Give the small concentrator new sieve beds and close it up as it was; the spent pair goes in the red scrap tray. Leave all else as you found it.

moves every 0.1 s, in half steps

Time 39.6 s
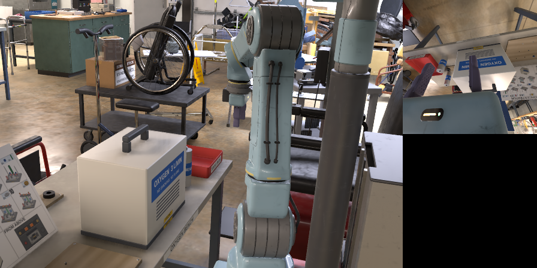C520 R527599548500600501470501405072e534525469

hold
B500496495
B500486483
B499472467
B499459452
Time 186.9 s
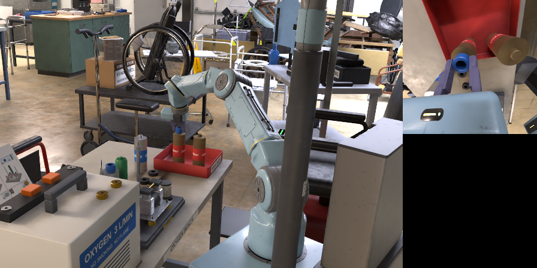C520 R486645672511594532595500467028e526581590

R490476497
R475476494500498500500
R449476485500494500500
R425478476500488500500
R408482471500484500500
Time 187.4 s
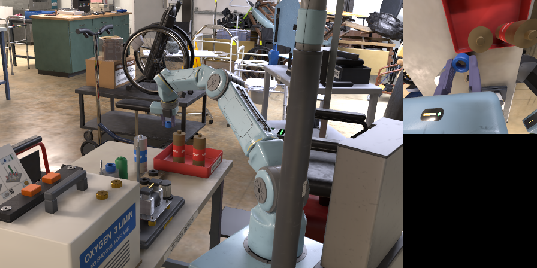C520 R473639668509594533596500473028e520581588

R403488467500482500500
R401494464500482500500
R409498465500484500500
R426498471500488500500
R447504479500494500500
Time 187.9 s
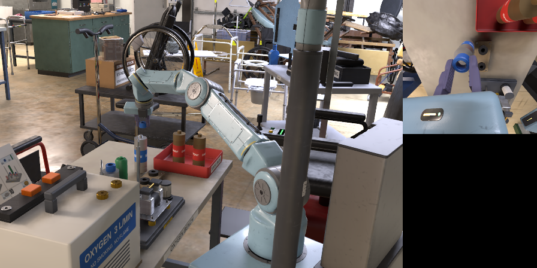C520 R450638660505594534599500487028e504587583

R472512489
R491518494
R500514500
R501508502
hold
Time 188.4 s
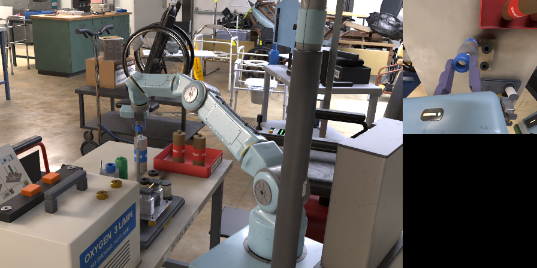C520 R448641659504594534599500487028e501589582

R500502500
hold
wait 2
R504512499
R509524498
R506526498
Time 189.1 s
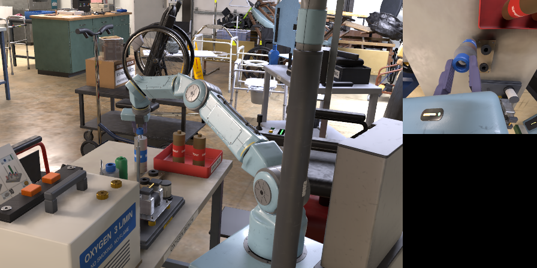C520 R449644659505594534599500487028e503588583

R502520499
R500518500
R501516502
R500510500
hold
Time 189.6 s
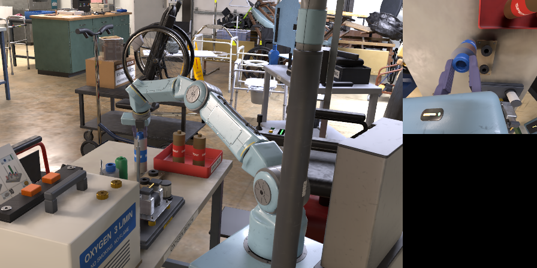C520 R449648658504594534599500487028e503589584

hold
hold
R500500500500500500532
hold
hold
hold
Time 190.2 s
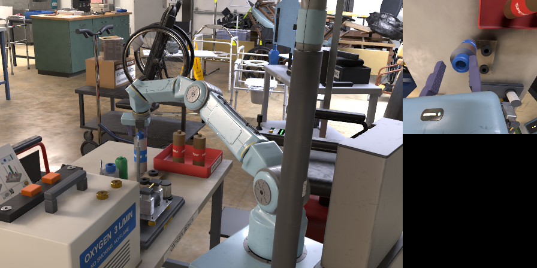C520 R449648658504594534599500487055e503589584

hold
hold
R509500498e515492506
R520500497
R524502499
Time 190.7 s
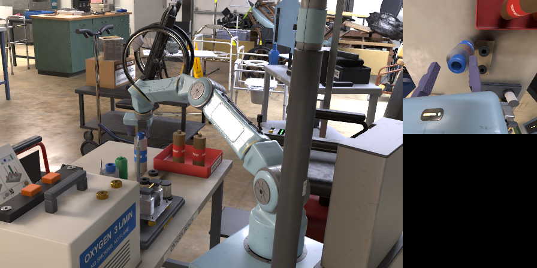C520 R452648658504594534599500487060e506587584

R513510498
R502520499
R498526501
R497524500
R494514499
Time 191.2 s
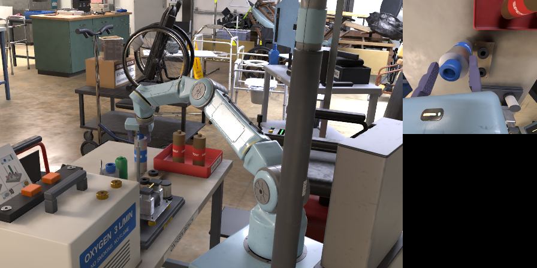C520 R452653658504594534599500487060e507588585

hold
R496502501
hold
R500500500
hold
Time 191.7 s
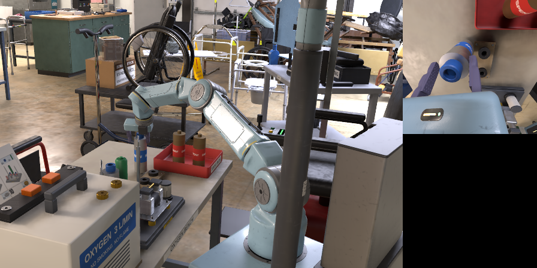C520 R452654658504594534599500487060e507589585

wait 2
R500500500500500500460
R500500500500500500460
R500500500500500500460
R500500500500500500460
R500500500500500500490
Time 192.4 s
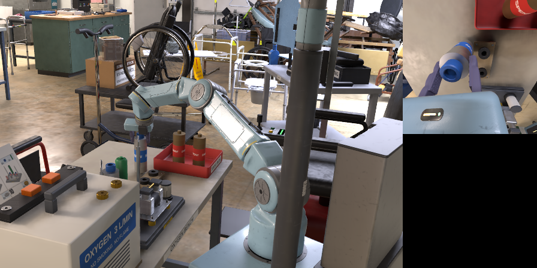C520 R452654658504594534599500487049e507589585

R500500500500500500490
R500498500500500500490
R500486500
R499472498
R498464494
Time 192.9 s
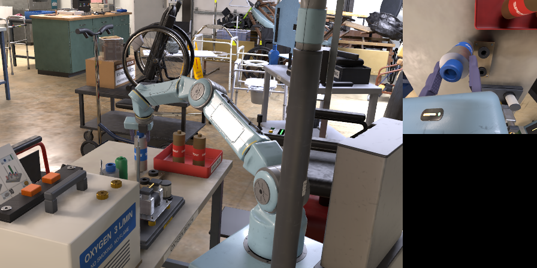C520 R452651658505594534599500487048e507588585

R494464482
R488470454
R481476427501504502500
R475480409500508500500
R472480399500510500500
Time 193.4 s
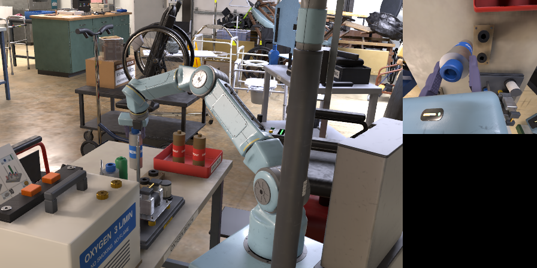C520 R447644644505594534599500484048e507575578

R470478393500510500500e494446455
R473478393500510500500e492454456
R473480398500510500500e489458456
R478480397500510500500
R492480396500510500500
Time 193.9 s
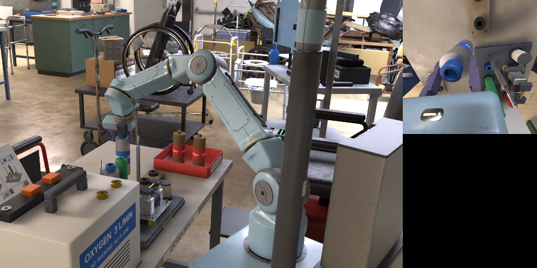C520 R440639615508594534597500475048e504562566

R508482394500510500500
R531484397500510500500
R548486407500508500500
R553490431500506500500
R547496453
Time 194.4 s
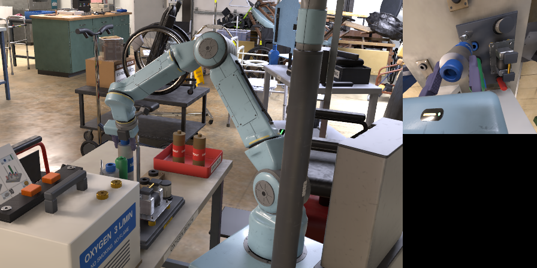C520 R448636590511594533595500468048e510547552

R530508477
R514516492
R502514499
R500506500
R500502500
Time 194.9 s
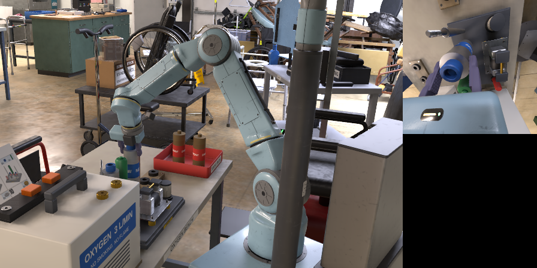C520 R452638586511594533595500467048e512546551

hold
hold
R500500500
R500508500
R499518498
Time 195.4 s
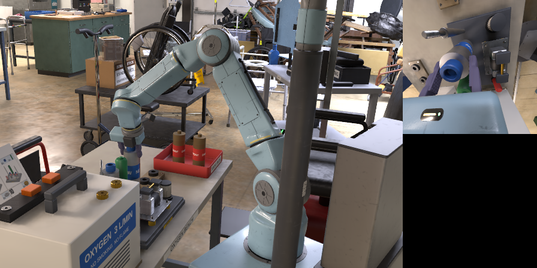C520 R452640586511594533595500467048e511546552

R499518498
R500516500
R500514500
R500512500
hold
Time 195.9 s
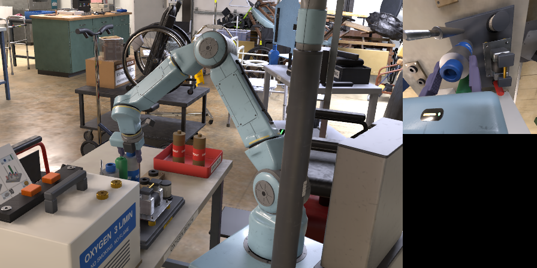C520 R452644586511594533595500467048e510548553

R500502500
hold
hold
R500498500
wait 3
R500500500500500500510
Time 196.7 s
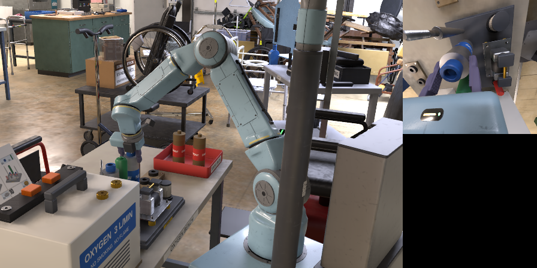C520 R452644586511594533595500467048e510548553

R500500500500500500508
hold
hold
R502498499
R504490499
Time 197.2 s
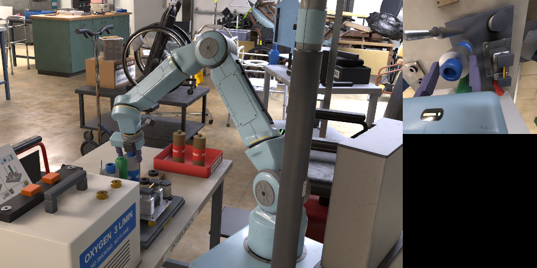C520 R452644586511594533595500467057e510548553

R506470498
R503440498
R496418491497502500500
R489408476496502501500
R481412457494500502500
